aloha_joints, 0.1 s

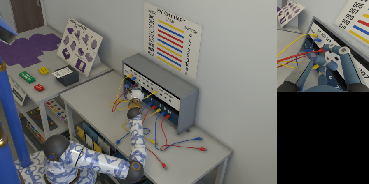R joints 45 109 95 111 41 -12 -59, 624 280 206, 55 84 1, 84 -55 1, 18, tips 0 28 103, 11 3 143, -11 3 144. Torso joints 501. Base. Camera -183 -1025 1291, 43 68 -59, 85 -53 0
[0.785, 1.905, 1.653, 1.930, 0.718, -0.214, -1.028, 0.13, 0.000, 0.028, 0.103, 0.011, 0.003, 0.143, -0.011, 0.003, 0.144, 0.501, 0.000, 0.000, 0.000]

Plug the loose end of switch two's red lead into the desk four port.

[0.743, 1.925, 1.650, 1.853, 0.685, -0.180, -1.027, 0.02, 0.000, 0.028, 0.103, -0.003, 0.002, 0.135, 0.003, 0.001, 0.136, 0.501, 0.000, 0.000, 0.000]
